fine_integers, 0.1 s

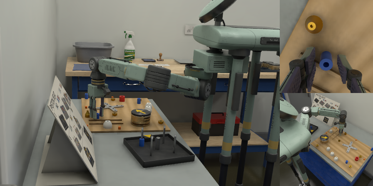R 700 -56 890, 0 0 -100, -84 -54 0, 36. Base. Camera 795 1526 1415, -18 -95 -25, -98 17 5
69988,-5573,88958,27569,-15045,15,3604,0,0,0

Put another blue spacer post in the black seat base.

70005,-5571,88943,27569,-15041,18,904,-4,-5,0
